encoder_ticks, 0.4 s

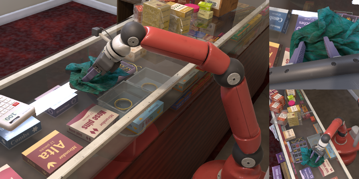R joints -23 17 20 58 -17 67 17, 571 332 937, 60 26 -76, 40 -92 0, 50. Torso joints 187. Camera -65 990 1510, 46 -68 -57, -81 -59 4
1788,2242,2271,2703,1854,2809,2242,50,187

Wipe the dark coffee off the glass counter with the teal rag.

1800,2215,2282,2682,1884,2859,2200,30,187
